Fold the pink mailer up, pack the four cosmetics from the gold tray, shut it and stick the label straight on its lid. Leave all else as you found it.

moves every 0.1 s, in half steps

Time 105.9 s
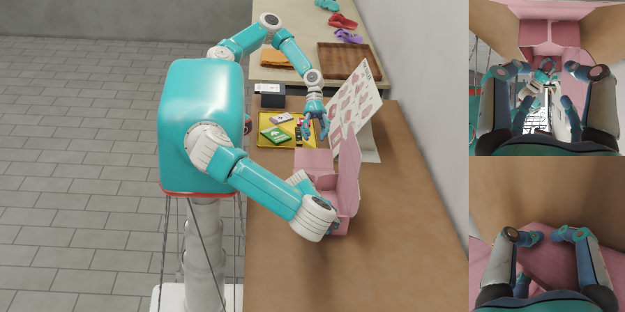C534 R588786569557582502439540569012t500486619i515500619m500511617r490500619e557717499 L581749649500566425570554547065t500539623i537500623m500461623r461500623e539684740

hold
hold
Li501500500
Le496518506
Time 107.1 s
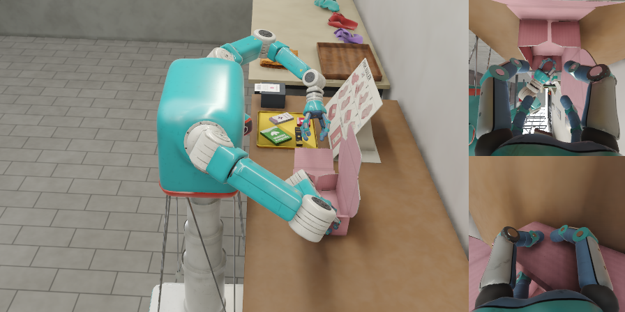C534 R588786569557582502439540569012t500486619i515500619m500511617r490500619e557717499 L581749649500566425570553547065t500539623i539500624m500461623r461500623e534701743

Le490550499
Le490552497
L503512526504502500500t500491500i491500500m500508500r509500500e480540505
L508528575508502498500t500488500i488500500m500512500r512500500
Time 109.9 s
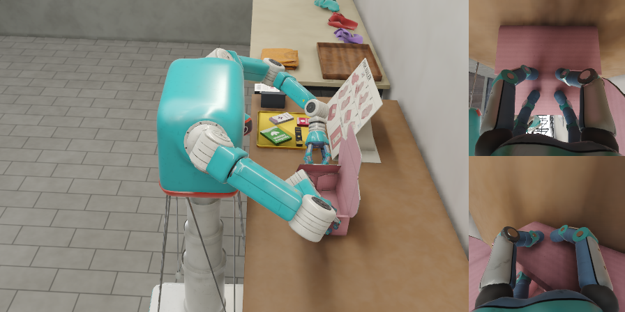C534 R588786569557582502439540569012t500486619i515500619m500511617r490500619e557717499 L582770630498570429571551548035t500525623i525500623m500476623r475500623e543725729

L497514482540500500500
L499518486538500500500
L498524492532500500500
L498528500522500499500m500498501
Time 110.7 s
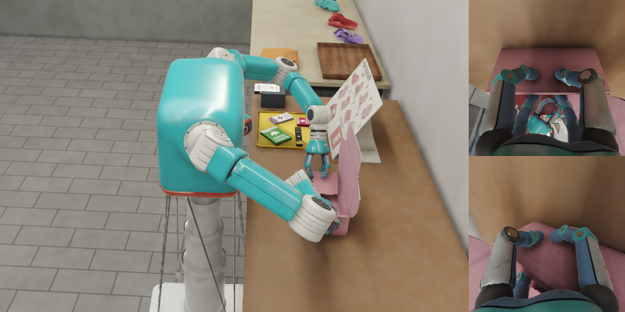C534 R588786569557582502439540569012t500486619i515500619m500511617r490500619e557717499 L582777628500588453572533562038t500525623i525500623m500473624r473500624e554719718

L500522500518500501500m500501499
L498522498524500501500r503500499
L502524498529498490500m500502499
L508524498530494468500r504500499
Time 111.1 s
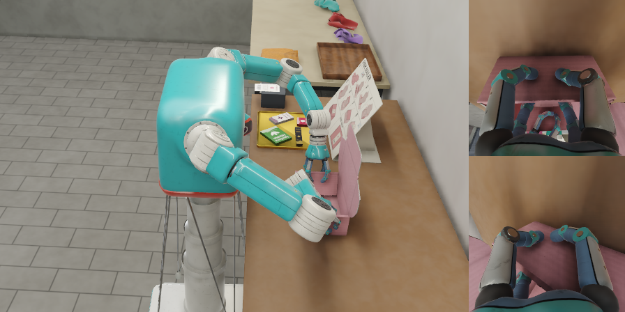C534 R588786569557582502439540569012t500486619i515500619m500511617r490500619e557717499 L583780627506595469573517567039t500525623i525500623m500473623r474500623e558718712

L512522499529490454500m500503499
L514522499529490448500
L518522499529490446500m500504499
L518520497529490446500
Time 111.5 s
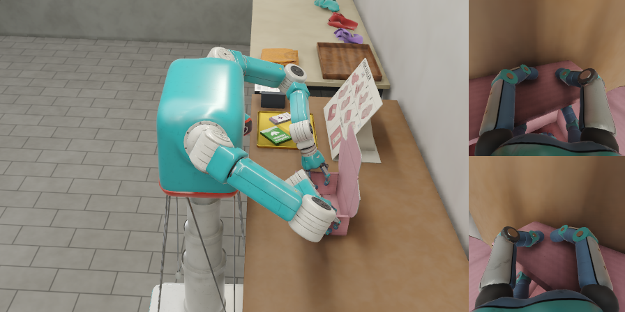C534 R588786569557582502439540569012t500486619i515500619m500511617r490500619e557717499 L587783626545589491566474571038t500525623i525500623m500473623r477500623e562720703

L514516497522492457500m500504500r499500500
L506508500511496479500m500505500
hold
L502506504m500506499r499500500
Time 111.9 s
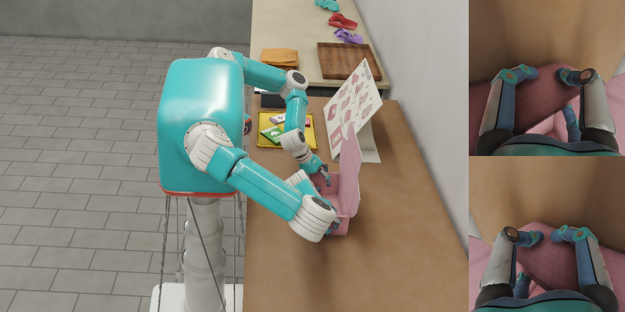C534 R588786569557582502440540569012t500486619i515500619m500511617r490500619e557717499 L589784626557582498559460570039t500525623i526500624m500473624r476500623e562724697

Li498500499
L504506504i499500500m500503499r505500500
L508508506502502500500m500502500
L508508506
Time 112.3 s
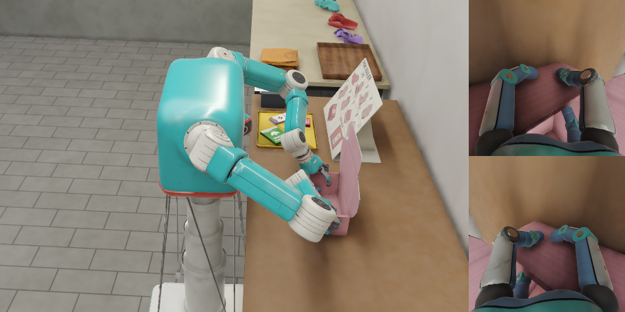C534 R588786569557582502440540569012t500486619i515500619m500511617r490500619e557717499 L589784626558582498560460570039t500525623i526500624m500473624r479500623e562723697

L506508506m500502500r505500500
L504510508r503500500
Lt500487495i481500492m500521492r517500492
L502512508t500475486i465500478m500537478r532500477
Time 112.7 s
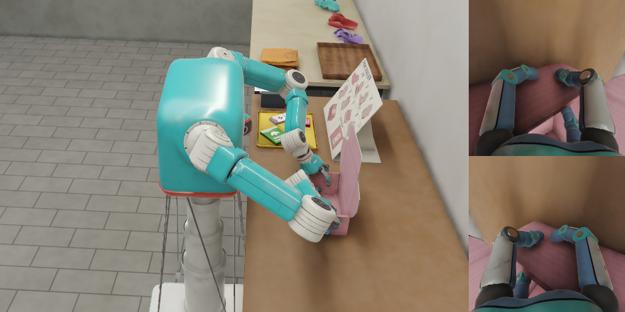C534 R588786569557582502440540569012t500486619i515500619m500511617r490500619e557717500 L589784626558582497560460569037t500523623i524500623m500473624r481500623e562723697

L501512510502500502500t500468479i457500466m500546464r541500463
L501512510i459500467
Lt500474482i463500470m500531476r535500469
L498508502t500480486i468500474m500523482r527500476
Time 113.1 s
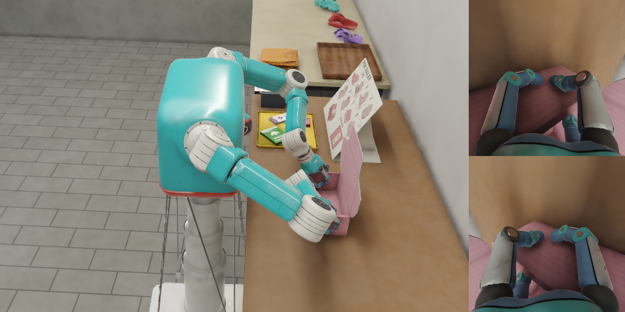C534 R588786569557582502440540569012t500486619i515500619m500511617r490500619e557717499 L590785627557582498560460569009t500514618i516500619m500491615r492500617e562723698

hold
Li467500473
Lm500524481r528500475
hold
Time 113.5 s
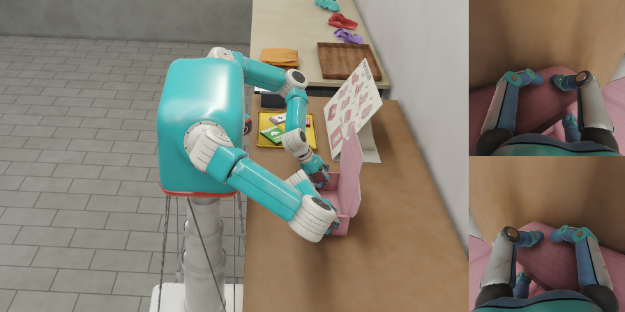C534 R588786569557582502440540569012t500486619i515500619m500511617r490500619e557717499 L590784627558582498560459569010t500514619i516500620m500491616r492500618e562723698

hold
L500512502t500484489i472500479m500519486r523500481
L500512500t500488493i477500486m500513492r518500488
L500514500t500491495i482500489m500509495r514500491
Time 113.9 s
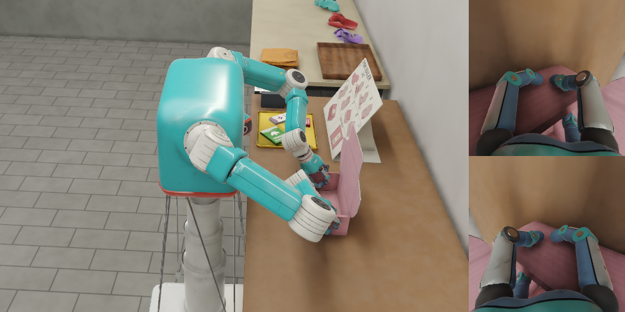C534 R588786569557582502440540569012t500486619i515500619m500511617r490500619e557717499 L590784627558582498560459569011t500515619i516500620m500491616r491500618e562723698

L500516500t500493497i485500492m500506497r511500494
L500520500t500495497i487500493m500504498r509500495
L500524500t500496498i489500494m500503499r507500496
L500528500t500497499i490500496m500502500r507500497
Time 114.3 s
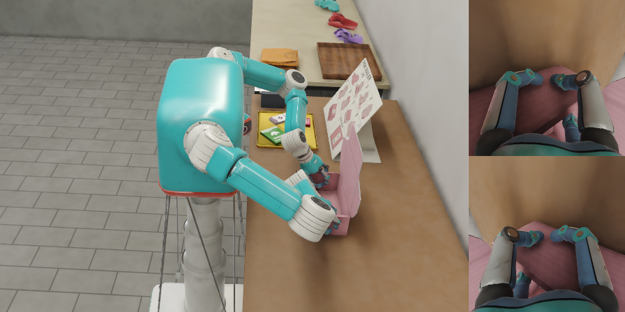C534 R588786569557582502440540569012t500486619i515500619m500511617r490500619e557717499 L590785627558581498560459569012t500515619i516500620m500490617r490500618e562723698

L500530500i491500496m500501500r506500497
Lt500498499i492500497r506500498
Lr505500497
Li493500498m500500501r505500498
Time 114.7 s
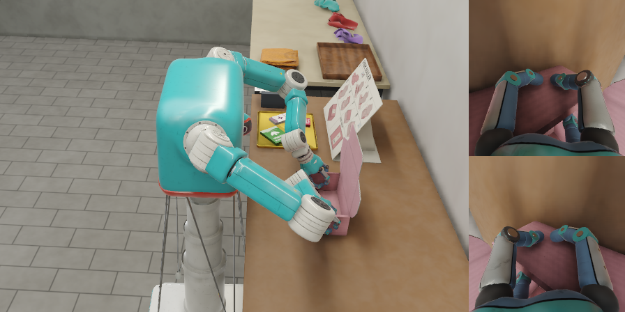C534 R588786569557582502440540569012t500486619i515500619m500511617r490500619e557717499 L590785627557582498560459569013t500516619i516500619m500489617r490500618e562724698

Lt500498500
Lt500499500
L500530500i494500498r505500498
L502532500
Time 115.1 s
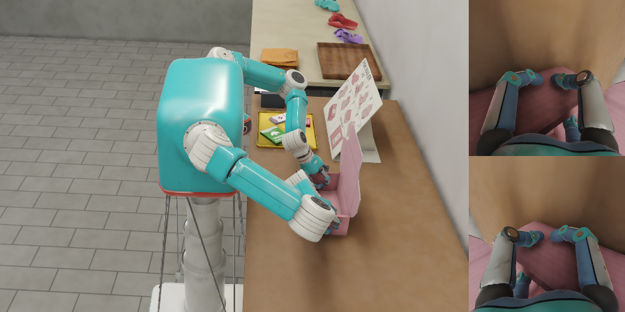C534 R588786569557582502440540569012t500486619i515500619m500511617r490500619e557717499 L590785627557582498561460569014t500516620i516500619m500489618r489500619e562724698

L500532500
L500534498
hold
L500536498
hold
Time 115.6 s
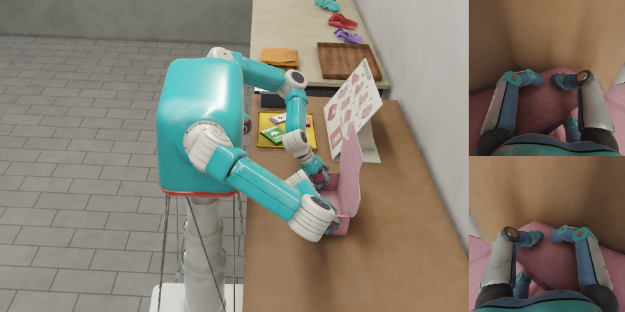C534 R588786569557582502440540569012t500486619i515500619m500511617r490500619e557717499 L590786627556583498561461569014t500516620i516500619m500489618r489500619e562724698

hold
Rt500517488i472500480m500477482r528500476 Lt500499500i497500499r503500499
Rt500506496i486500492m500491494r512500491 Lt500499500i499500500r501500500
Rt500491503i506500502m500510504r490500502 Lt500502500i502500500m500498500r499500500
Rt500486504i513500504m500518505r481500504 Lt500503500i503500500m500497500r497500500
Rt500485505i516500505m500520506r478500505 L502532500t500504500i504500500m500495500r496500500
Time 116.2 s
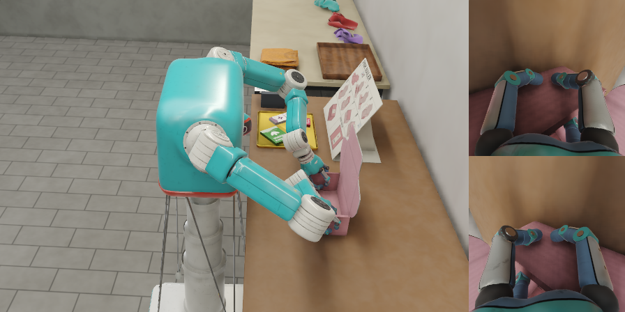C534 R588786569557582502440540569024t500479621i518500620m500517620r485500620e557717499 L590786627554584497562462568017t500518620i517500619m500488618r488500619e562724698

Rt500490503i514500504 Lt500507501i508500502m500490502r489500502
Rt500497501i506500502m500506502r493500502 Lt500507502i511500503m500488504r486500503
Ri501500500m500501500r499500500 Lt500506502i508500503m500489504r488500503
Rm500499500r502500500 Lt500504502i505500502m500492503
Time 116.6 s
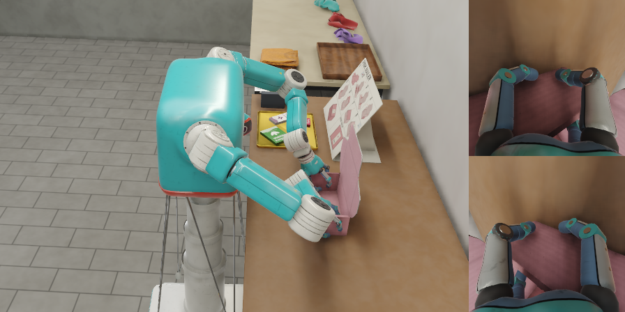C534 R588786569557582502440540569046t500470624i530500624m500530623r470500624e557717499 L590787627554584496563463568035t500525622i526500622m500477621r476500621e562724699

Lt500503501m500495502r496500502
Rt500501500i499500500m500499500 Lt500502501
Lm500498501r498500501
R498498498 L498516498i501500500
R492484500 L492500500
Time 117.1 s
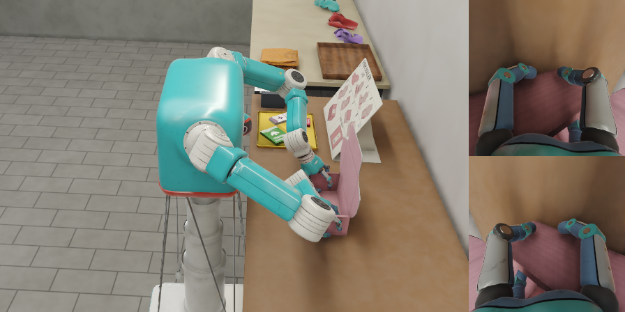C534 R587786569557582502440540569044t500471624i529500623m500529623r471500624e557717499 L590786627554584496563463568043t500528623i528500623m500472623r472500623e562724699

R488470499500502502500e506480498 L486482499e504494494
R482460499500502506500e508468496 L482462501500498496500
R478456497499502512500 L480452503502498506500
R476456497499504524500 L480450505501498518500
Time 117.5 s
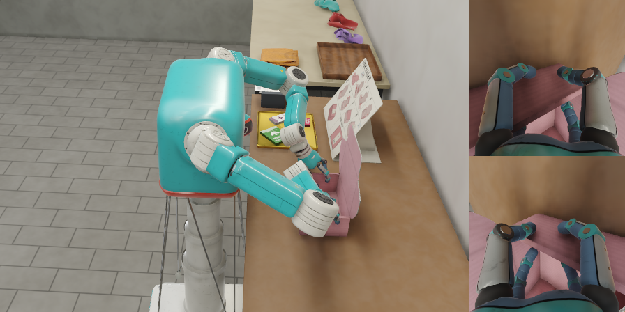C534 R584777568553585501439537570044t500471624i529500623m500529623r471500624e558711498 L586779628554584498562463569043t500528623i529500623m500472623r471500623e563720699

R472452492500504538500 L477446509502500532500
R467444486499506552500 L475440517503500550500
R469434482501506558500 L473430521503500560500
R475428479501502558500 L479422525501500562500
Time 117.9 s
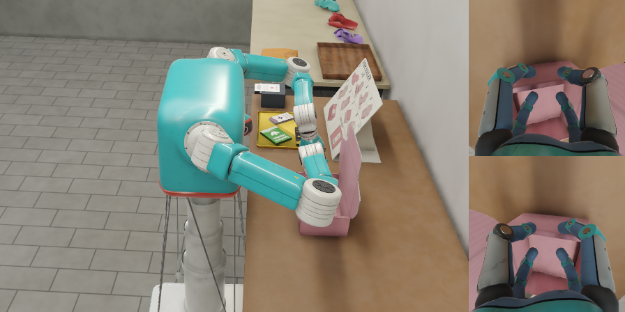C534 R577765565521598499432515572044t500471624i529500623m500529623r471500624e558699495 L580766631522597499570484569043t500528623i529500623m500472623r471500623e565711703

R483442481501500546500 L485436521499500550500
R492472492e498476496 L491468510
R496496498500500506500 L496494502500500506500e502488500
hold
